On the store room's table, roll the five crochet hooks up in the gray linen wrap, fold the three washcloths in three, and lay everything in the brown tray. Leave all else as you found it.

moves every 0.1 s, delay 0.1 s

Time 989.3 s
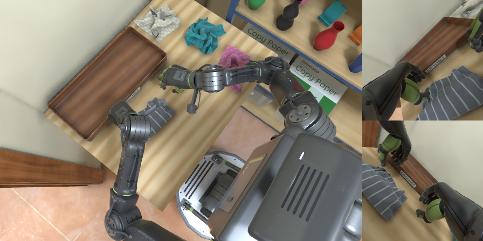C576 R490709336484598507410482541025t515527625i521567625m504567625r487567622l473569609e582701350 L455709309499600501569501427037t514479624i521427625m504427625r487427621l472424610e457696223

R498494494499501498500t500495500i500505500m500505500r500505500l500505500 L499493483501499501500t500504500i500496500m500496500r500496500l500496500
R497495494499501498500t500495500i500505500m500505500r500505500l500505500 L498494482501500501500e494498485
R497495493499502497500t500495500i500504500m500504500r500504500l500504500 L498494482501500501500t500505500i500496500m500496500r501496500l500496500
R497496493499502497500t500495500i500505500m500505500r500504500l500504500 L498494481
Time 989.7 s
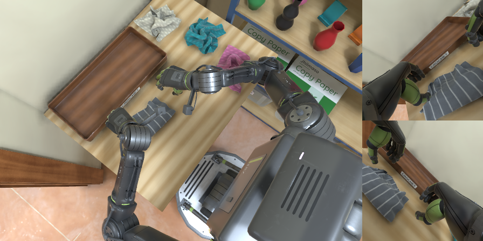C576 R490708334487599506411486542034t515522625i521572625m504572625r487573622l473575609e578700350 L455707303498600502569503428045t515483624i521423625m504423625r487423621l472421610e456696218

R497496493499501498500t500495500i500504500m500504500r500504500l500504500 L498495480500499500500t500504500i500496500m500496500r500496500l500496500
R498496494499501498500t500495500i500505500m500505500r500505500l500505500 L498496480500499500500t500503500r500497500
R498496493499501498500t500495500i500504500m500504500r500505500l500505500 L498496480t500504500i500496500m500496500r500496500l500497500
R498497494499501498500t500495500i500504500m500504500r500505500l500505500 L497497480500499501500
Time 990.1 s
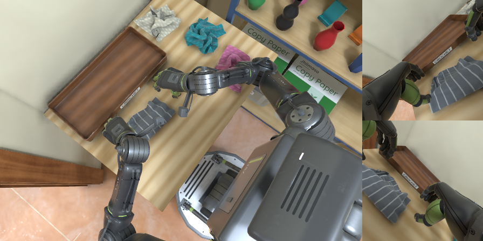C576 R488706331491600504411490545047t515516625i521578625m504578625r487578622l473581610e571700349 L453705294497600503570504429054t515488624i521419625m504419625r488418621l472416610e454696210

R498498494499501498500t500495500i500504500m500504500r500504500l500504500 L497497480t500503500i500497500m500497500r500497500l500497500
R498498494i500504500m500504500r500504500l500503500 L498498482
R498498495500501499500t501496500i500505500m500505500r500504500l500503500 L499498483t500503500i500498500m500498500r500497500l501498499
R499498495500501499500m500503500 L499498485501499500500t500502500
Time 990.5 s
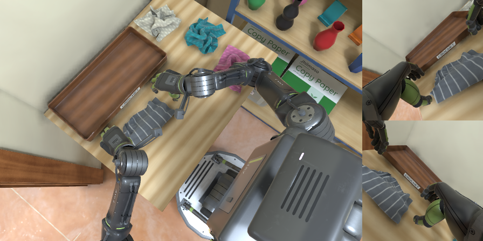C576 R487706329494600503411493546056t514511625i521582625m504582625r487583622l473586610e568700348 L452704287496600503571505429060t515491624i521416625m504416625r488415621l472412610e453696204

R499498495499501499500t500496500i500503500m500503500r500503500l500503500 L498498486t500502500i500498500m500498500r500498500l500498499
R499499496 L499499488l500499500
R499499497 L500499490l500499500
R500499498 L500499494
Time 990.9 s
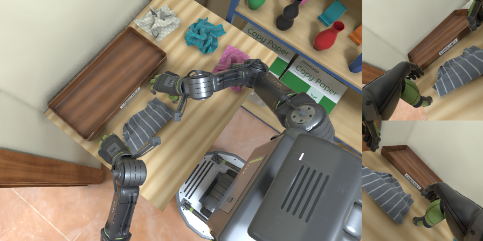C576 R487705327495600503412494547064t515507625i521586626m504586625r487587622l473589609e566700347 L451704281496600504571506430064t515493625i521414625m504414625r488413621l472411609e453697198

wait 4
R501499499
L501499500
R501498499
hold
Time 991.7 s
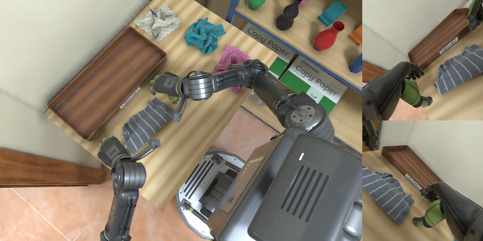C576 R486705327495600503412494547065t515507625i521586626m504587625r487587622l473588610e565700347 L451704280496600504571505430065t515493625i521413625m504413625r488413621l473411609e453696197

R501499499
hold
R501501499t500499500i500501500m500501500r500501500l499502499 L502501500
R502503497 L502503501
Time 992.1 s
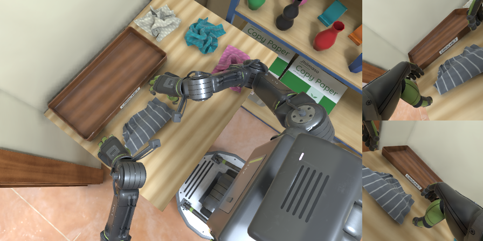C576 R486706327495600503412494547065t515507625i521587626m504587625r487587622l473588610e565701347 L451704280496600504571505430065t515493625i521413625m504413625r488413621l473411609e454697197

R502506495t500498500i500502500m500502500r500502500l499504499 L503506503499500500500
R502508494501499501500i500502500m500502500 L504509504
R502510494501498502500t500497500i500503500m500503500r500503500l500505498 L504511504t500499500i500501500m500501500r500501500l500501500
R503512494l500503499 L504512504500500499500
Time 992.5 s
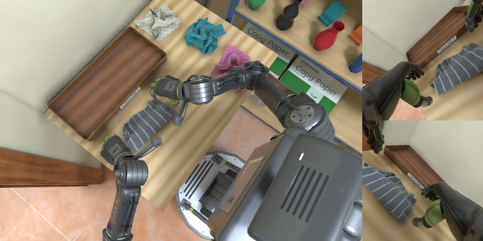C576 R487709325494600503411493546069t515505625i521589626m504589625r487589622l472591609e568703346 L452708282496600503571505430064t515493625i521413625m504413625r488413621l473411609e455698198

R502514494501499501500t500498500i500502500m500502500r500502500 L504513504t500497500i500502500
R502514495501499501500 L503515504t500499500i500501500
R501515496l500502499 L502516503t500497500i500502500m500501500r500501500
R500515497 L502516502t500501500i499500500
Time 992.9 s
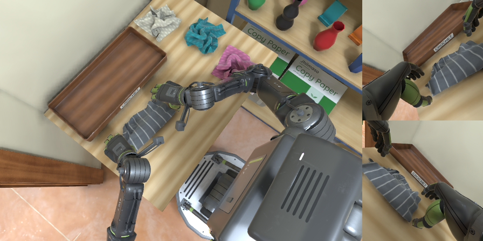C576 R487715323493600504411491545073t515503625i521591626m504591625r487591622l472593608e570705345 L453714283497600503571504430062t515491625i521415625m504414625r488414622l473412609e456700198

R500516498 L502515501500500500500t500501500i500501500l500501500
R500515498 L502515500t500501500i500499500
R500514498 L502514500i501500500
R500512499 L501513500
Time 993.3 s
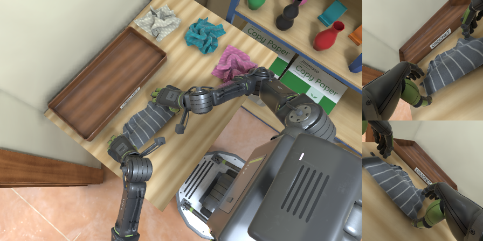C576 R487722322493600504411492545073t515503625i521591626m504591625r487591622l473590609e574708343 L454722284497600503571504430061t515491625i521415625m504415625r488415622l473413609e459704195

R501510499l499503499 L500511500t500499500m500501500
R501508499 L501509500e500500497
R501506499 L501505500i499500500
hold
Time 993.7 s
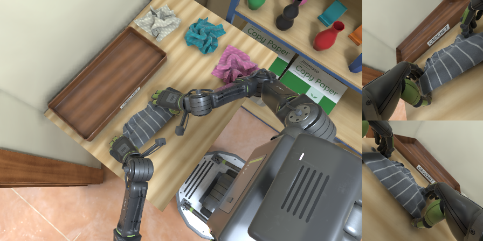C576 R487726322492600504411491545073t515503625i521591626m504591625r487591622l473592608e576709342 L454726284497600503571504430060t515491625i522415625m504416625r488415622l473413609e460705194

hold
hold
Rt500501500i500499500m500499500r500494500l500495501 Lt500497500i500502500m500501500r500507500l500506500
R500499499t500506500i500497500m500498500 Lt500493500i500504500m500502500
Rt500501500i500499500m500499500 Lt500498500i500501500m500501500
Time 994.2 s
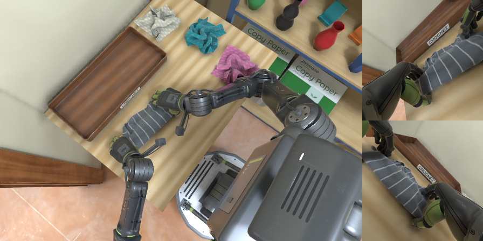C576 R487727322492600504411491545072t515503625i521590626m504591625r487588622l473589609e576709342 L454726284497600503571504430058t515489625i521416625m504416625r488418622l473416609e460704194

Rt500505500i500497500m500498500r500498500l499500499 Lt500501500r500497500l500497500
Rt500501500i500499500m500499500r500498500l499501499 Lt500501500i500501500r500499500l499500500
Rt500506500i500497500m500498500l499502499 Lm500502500r500498500l500498500
R500499500t501510500i500494500m500496500r500498500l499502498
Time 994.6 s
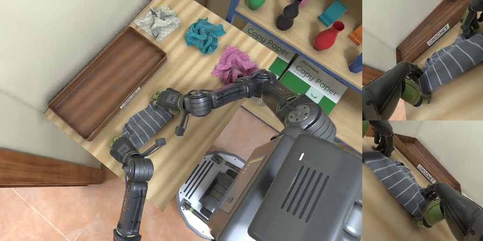C576 R487727322492600504411491545065t515508625i521588626m504589625r487584622l474582611e576709342 L454726284497600503571504430055t515488625i521418625m504417625r488419622l472418609e460704194

Rt501511500i500494500m500496500r500498500l499502498
Rt500507500i500495500m500495500r500496500l499499498
Rt500503499i500497500m500496500r500495500 Lt500499500r500503500l500504500
Rt500499500i500499500m500498500r500498500l500499500 Lt500495500i500503500m500502500r500506500l500506500
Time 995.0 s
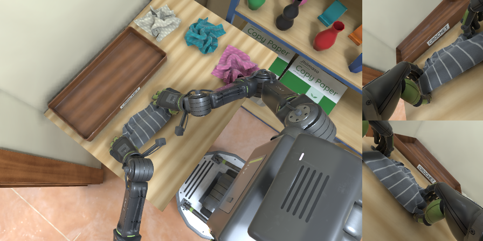C576 R487727322492600504411491545050t516518625i521582626m504584625r487581622l473583609e576709342 L454726284497600503571504430054t515487625i521419625m504419625r488419622l473416609e460704194

R500499499t500494500i500502500m500501500r500503500l500502501 Lt500499500i501500500m500501500r500502500l500502500
Rt499491500i500504500m500503500r500506500l500504500 Lt500495500i500503500m500502500r500504500l500503500
Rl500504500 Lt500501500i501500500m500501500r500497500l500497500
hold
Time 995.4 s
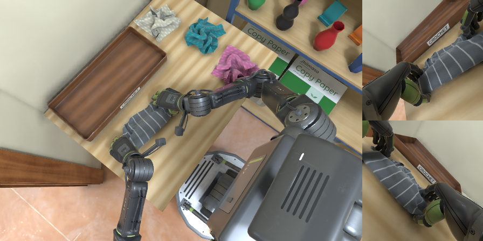C576 R487727322492600504411491545057t515512625i521584626m504584625r487584622l473586609e576709341 L454726284497600503571504430049t515484625i521421625m504420625r488423622l473421609e460704194

R501499499t500498500 Li500499500
Lm500499500
Rt500502500r500496500l500496500 Lt500498500i499501500m500501500r500505500l500505500
Rt501507500i500498500m500499500r500495500l500494500 Lt500499500i500502500r500501500l500501500
Rt501511500i500495500m500497500
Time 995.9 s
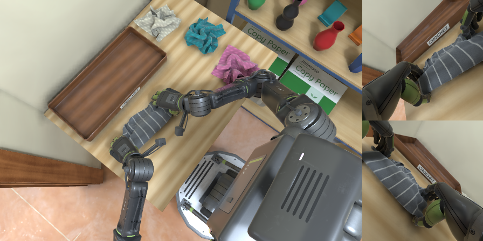C576 R487727322492600504411491545061t515509624i521585626m504585625r487585622l473586609e576709341 L454726284497600503571504430050t515485625i521420625m504421625r488421622l472419609e460704194

R500500499t501512499i500494500r500497500
Rt500510499i500494500m500495500r500497500l500498500 Lt500499500r500503500l500503500
Rt500507499i500495500m500495500r500495500l500496500 Lt500494500i500503500m500502500r500506500l500506500
Rt500502500m500495500r500494500l500495500 Lt501490498i500505499m500503499
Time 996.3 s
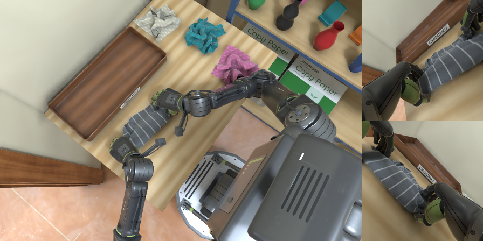C576 R486727321492600504411492545042t516522624i521578626m504581625r487579622l473581609e576709341 L454726284497600503571504430047t515484625i521422625m504422625r488423622l472421609e460704194

Ri500497499m500496499r500494500l500494500 Lt501488498i500506499m500504499r500504500l500504500
Rm500497500 Li500505499m500504499r500503500l500503500
Rt499498500i500499500m500499500r500499500l500499500 Lt500497500m500503500r500503500l500503500
Rt499494501i500503501m500501501r500504500l500504500 Lt499501500i500501500r500504500l500503500
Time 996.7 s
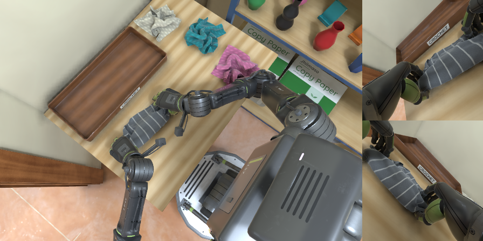C576 R486727321492600504411491545037t516523624i521574625m504576625r487572622l473574609e576709341 L454726284497600503571504430030t516472623i521428624m504426624r488429622l472427609e460704194

Rt499492500i500504500m500503500r500507500l500507500 Lt499503501i500500501l500503500
Ri500503500 Lm500501501
Rt500496500i500502500 Lt500502501r500501500l500502500
Rt500500501i500499500m500498500r500499500l500499500 Lm500501500r500501500
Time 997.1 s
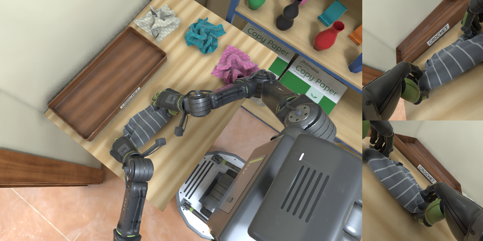C576 R487727321492600504411491545046t515517624i521578625m504578625r487578622l473580609e576709341 L454726284497600503571504430032t515475624i521429625m504427625r488432622l472430609e460704194

Rt500502500i500499500m500499500r500495500l500496500 Lt500502500r500499500l500499500
Rt501507500i500497500r500494500l500494500 Lt500503500i500499500m500499500r500496500l500496500
Rt501511499i500495500m500498500 Lt500504500i500498500m500498500r500494500l500494500
Rt501511499i500495500l500497500 Lr500495500l500495500
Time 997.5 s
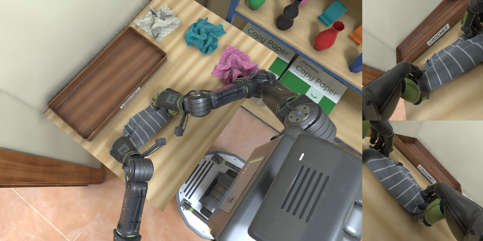C576 R486727322492600504411492545040t515521624i521576625m504577625r487574622l473576609e576709341 L454726284497600503571504430035t515478624i521428625m504427625r488429622l472427609e460704194

Rt500506499m500497500r500497499l500497500
Ri500498500m500497500r500497500l500497500 Lt500499500i500501500r500504500l500504500
Rt500498500m500498500r500499500l500499500 Lt500494500i500503500m500502500r500506500l500506500
Rt499495501i500501500m500499500r500502500l500502500 Lt501489498i500505499m500503499
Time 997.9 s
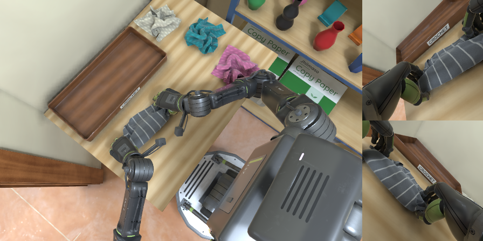C576 R486727322492600504411491545031t516527623i521572625m504574625r487571622l473573609e576709341 L454726284497600503571504430036t515478624i521428625m504427625r488430622l472428609e460704194

Rt499492501i500502500m500501500r500504500l500504500 Lt501489498i500505499m500503499
Lt500494499m500503500r500502500l500502500
Lt500500501i500501500m500501500
Rt500501500r500497500l500497500 Lt499503501r500502500
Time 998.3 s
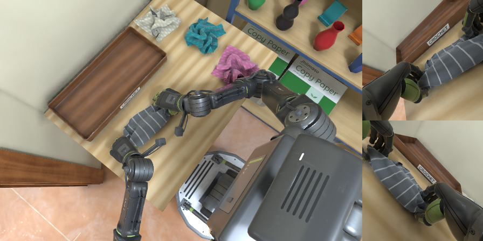C576 R487727321492600504411491545039t515520624i521574625m504574625r487574622l473576609e576709341 L454726284497600503571504430022t516468623i521432624m504430625r488433622l472431609e460704194

Rt501507500i500497500m500499500r500494500l500494500 Lt500504501i500499501r500499500l501500500
Rt501511498i500495499m500497499 Lt500505501i500498501m500499501r500497500l500497500
Rt501512498i500494499 Lt500506501r500495500l500496500
Rt501509498i500495499m500496499r500498500l500498500 Lt500503501i500500501m500501501r500498500l500498500
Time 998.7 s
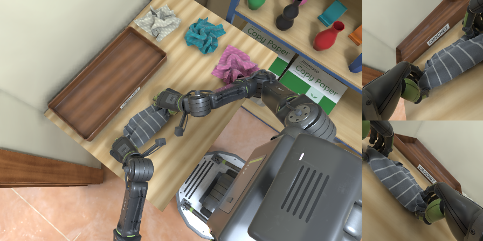C576 R487727322492600504411491545027t516529623i521570625m504572624r487569622l473571609e576709341 L454726284497600503571504430029t515474624i521431625m504429625r488431622l472429609e460704194

Rr500498500 L500500499i500501500
Rt500504499i500497499m500497500r500498500l500498500 Lt500499500m500501500r500503500l500503500
Ri500497500r500498500l500497500 Lt500494499i500504499m500502499r500507500l500506500
Rm500498500r500498500 Lt500489498i500506499m500503499l500506500
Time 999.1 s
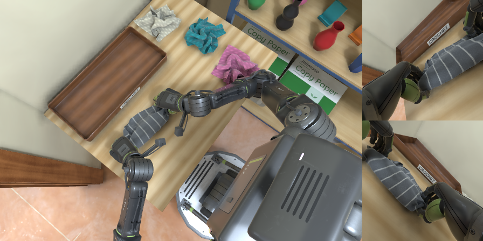C576 R486727322492600504411491545017t516535622i521566624m504569624r487567622l473569609e576709341 L454726284497600503571504430028t515474624i521432625m504431625r488433622l472431609e460704194

Rt500502500i500498500m500498500r500498500
Rr500498500l500498500 Lr500502500l500502500
Rt500499501r500498500 L501499500t500499500m500501500r500502500l500502500
Rt499497502i500501501m500500501l500498500 Lt500502500r500502500l500502500
Rt499497501i500500501m500500501
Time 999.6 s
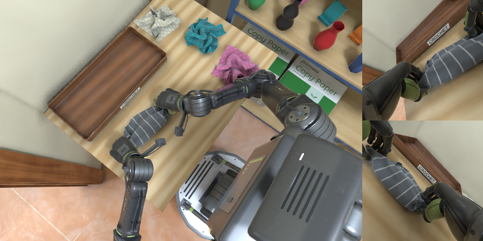C576 R486727322492600504411491545017t516534623i521565625m504567625r487564622l473565609e576709341 L454726284497600503571504430016t515466623i521437625m504434625r488439622l472437609e460704194

Rt500503499i500497500m500498500r500498500l500498500 Lt500503500i500499500r500499500l501500500
Rt501508498i500494499m500496499 Lt500503502i500500501m500503501r500498500l500498500
R500499499t501509497m500496499r500498500l500498500 Lt500499500i500501500m500500501r500501500l500501500
Ri500496499 Lt501492498i500504499m500501499
Rt500504499i500497499m500498500r500498500l500498500 Lt501486496i500507498m500503498r500504500l500503500
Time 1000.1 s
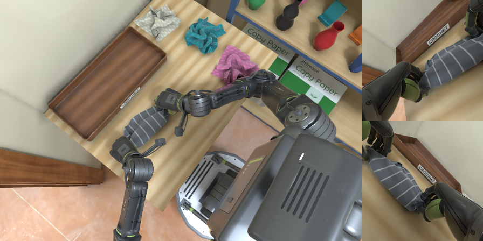C576 R486727321492600504411491545008t516540622i521561624m504564624r487562622l473564609e576709341 L454726284497600503571504430018t515469624i521437625m504435626r488438622l472436609e460704194

Lt501489497
R500499500t500502500m500498500
Rt500503500i500497500r500499500l500499500 Lt500496499i499503499l500501500
Rm500498500r500499500 L501499500m500501500
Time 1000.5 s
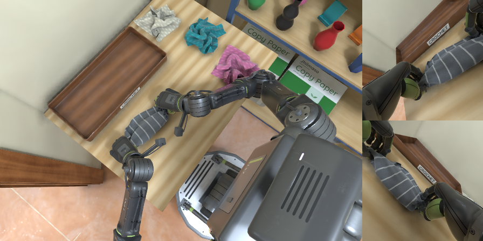C576 R486727322492600504411491545003t516542621i521559624m504562624r487560622l473562609e575709341 L454726284497600503571504430003t516458621i521441624m504438624r488442622l472439609e460704194

R500499499t500503499i499496499r500498500l500498500 Li500504499l500501500
Rt500504499i499496499m500498500r500497500l500498500 L500499500t500496499i500504499m500502500r500501500l500501500
Ri500495499m500498500l500498500 Ll500501500
Rt500505499 Li500504499l500501500
Rr500499500l499498500 Li500505499r500501500l500501500
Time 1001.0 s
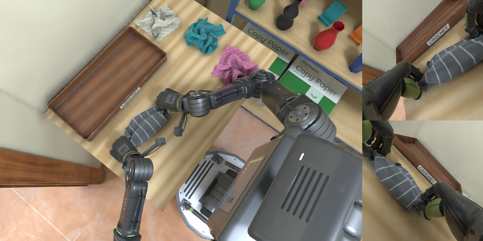C576 R486727321492600504411491545001t516543622i521558625m504559624r487557622l473559609e575709341 L454726285497600503571504430002t516457621i521442624m504439624r488442622l472440609e460704194

Rt500506498i499494498m500498500r500499500 Lt500496499m500501500
R500499500r500498500l500498500 Lm500502500r500501500l500501500
Lt501495498r500501500
Rt501506498m500498499 Lt501494498i499505498m500502500r500502500l500502500
Rl500499500
Ri500493498 Li500506498
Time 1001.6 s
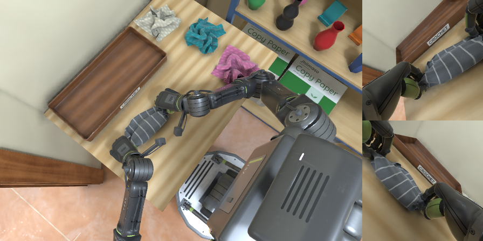C576 R486727322492600504411491545000t516543622i520558625m504557624r487555622l473557609e575709341 L454726285497600503571504430001t516457622i520442625m504441624r488445622l472443609e460704194

Lm500502499
hold
Rt501507498
Rr500499500 Lt500494498
hold
Ri500492498m500498500l500499500
hold
Rt500507497
Rt500508497m500498499r500499500l500499500
Ri499492497
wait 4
L501499500
hold
hold
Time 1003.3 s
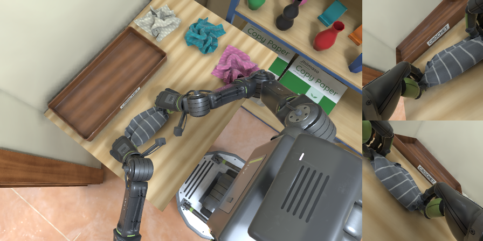C576 R486727322492600504411491545000t516543622i521558625m504556624r487553622l473555609e575709341 L454726285497600503571504430000t516457622i521442625m504441624r488445622l472443609e460704194

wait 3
R501498499 L501498499
R501497499 L501497499
R500496499 L500496499
R500495499 L500495500
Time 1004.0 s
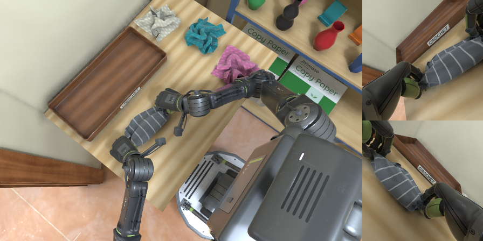C576 R486726321493600504411492545000t516543622i521558625m504556624r487553622l473555609e575709341 L454725285497600503571504430000t516457622i521442625m504441624r488445622l472443609e460704194

R501494499 L500494500
R501494500 L501494500
R500493500 L501494499
R500493499 L501493499
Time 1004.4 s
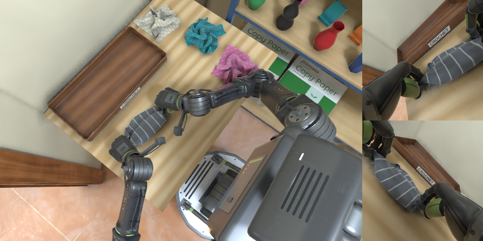C576 R486725322492600504411491545000t516543622i521558625m504556624r487553622l473555609e574709341 L454724285497600503571504430000t516457622i521442625m504441624r488445622l472443609e459704195

R501493499 L501493499
R501493499 L501493500
R501493500 L501493500
R501493500 L501493500
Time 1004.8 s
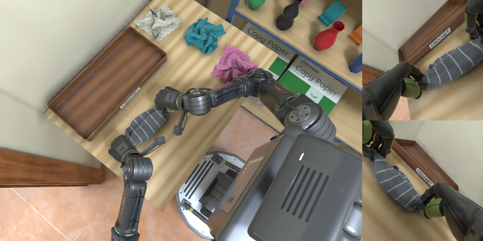C576 R486722321492600504411491545000t516543622i521558625m504556624r487553622l473555609e573708342 L454721285497600503571504430000t516457622i521442625m504441624r488445622l472443609e459703196

R501494500e498496504 L501494499
R500494499 L500494499
R500494499 L500494499
R501495499 L501494500
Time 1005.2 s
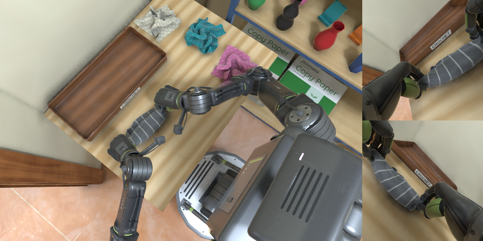C576 R486719321492600504411491545000t516543622i521558625m504556624r487553622l473555609e571707343 L454719285497600503571504430000t516457622i521442625m504442624r488445622l472443609e458702197

R501495499 L501495500
R501496500 L501496500
hold
hold
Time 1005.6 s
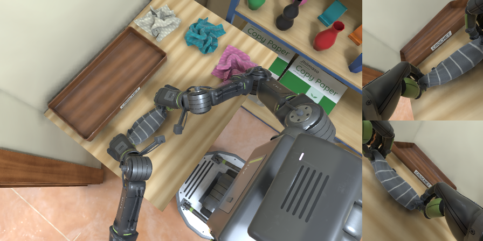C576 R486718321492600504411491545000t516543622i521558625m504556624r487553622l473555609e571707343 L454717285497600503571504430000t516457622i521442625m504442624r488445622l472443609e457702198

hold
hold
hold
hold
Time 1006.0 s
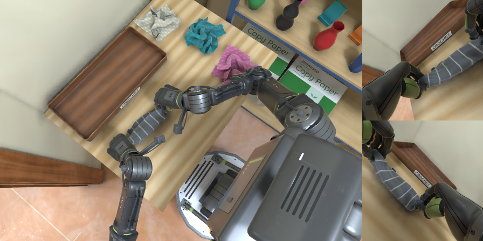C576 R486718321492600504411491545000t516543622i521558625m504556624r487553622l473555609e571706343 L454717285497600503571504430000t516457622i521442625m504442624r488445622l472443609e457702198

hold
hold
hold
hold
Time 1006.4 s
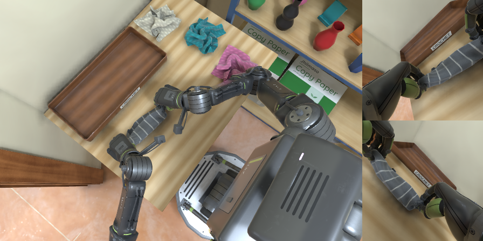C576 R486718321492600504411491545000t516543622i521558625m504556624r487553622l473555609e571706343 L454717285497600503571504430000t516457622i521442625m504442624r488445622l472443609e457702198

hold
hold
hold
hold
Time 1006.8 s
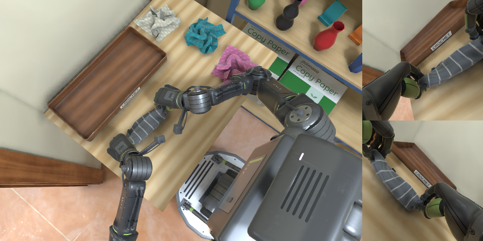C576 R486718321492600504411491545000t516543622i521558625m504556624r487553622l473555609e571706343 L454718285497600503571504430000t516457622i521442625m504442624r488445622l472443609e457702198

hold
hold
hold
hold
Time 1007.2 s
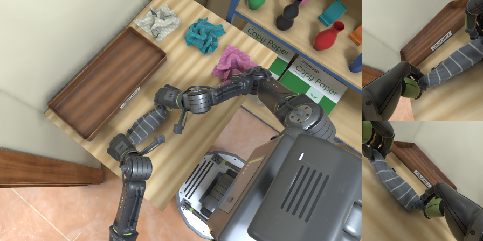C576 R486718321492600504411491545000t516543622i521558625m504556624r487553622l473555609e571707343 L454718285497600503571504430000t516457622i521442625m504442624r488445622l472443609e457702198

hold
hold
hold
hold
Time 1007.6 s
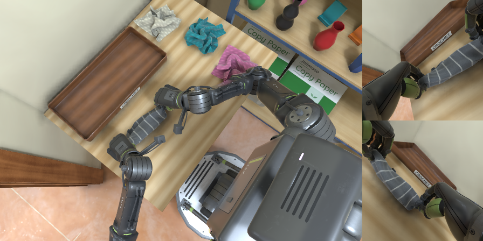C576 R486718321492600504411491545000t516543622i521558625m504556624r487553622l473555609e571707343 L454718285497600503571504430000t516457622i521442625m504442624r488445622l472443609e457702198

hold
hold
hold
hold
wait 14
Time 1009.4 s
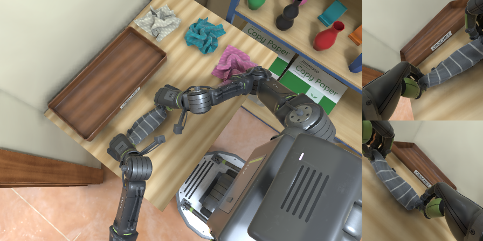C576 R486718321492600504411491545000t516543622i521558625m504556624r487553622l473555609e571707343 L454718285497600503571504430000t516457622i521442625m504442624r488445622l472443609e457702198

hold
hold
hold
hold
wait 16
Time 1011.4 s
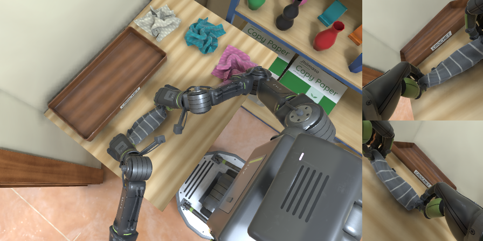C576 R486718321492600504411491545000t516544622i521558625m504556624r487553622l473555609e571707343 L454718285497600503571504430000t516457622i521442625m504442624r488445622l472443609e457702198

hold
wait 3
R501495499 L500495499
R501491499 L500492499
R500489500 L500489500
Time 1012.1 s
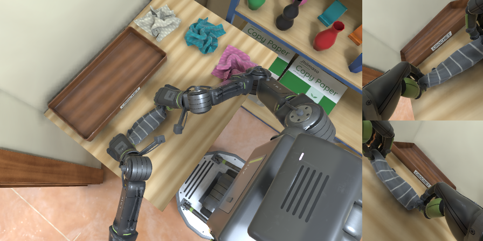C576 R486717321492600504411491545000t516544622i521558625m504556624r487553622l473555609e570706343 L454716285497600503571504430000t516457622i521442625m504442624r488445622l472443609e457701198

R499488500 L500488501
R499487501 L500487501
R499485501 L499486501
R498485502 L497484502
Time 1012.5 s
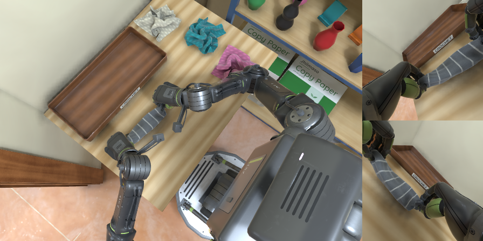C576 R485712322492600504411491545000t516544622i521558625m504556624r487553622l473555609e568705344 L453712285497600503571504430000t516457622i521442625m504442624r488445622l472443609e456700200

R496484502 L496484502
R495484504 L495484503
R494484505 L494484505
R493484506 L492484507
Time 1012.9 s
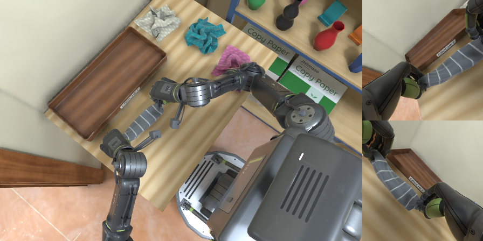C576 R483705324493600504411492545000t516544622i521558625m504556624r487553622l473555609e562701345 L451705287497600503571504430000t516457622i521442625m504442624r488445622l472443609e453696204

R491485508500500501500 L490485508
R489487509 L489487509
R487487510 L488488510501500501500
R486490511501500501500 L486490511
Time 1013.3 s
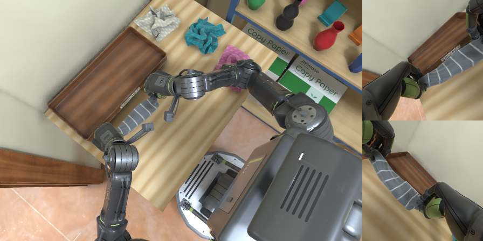C576 R478700328492600504411491544000t516544622i521558625m504556624r487553622l473555609e557698346 L446699291497600503571504430000t516457622i521442625m504442624r488445622l472443609e452693209

R485492512501500502500 L485492511501500501500
R485495513 L485495512501500501500
R485496513501500502500 L484496513
R484498512 L484498513501500502500
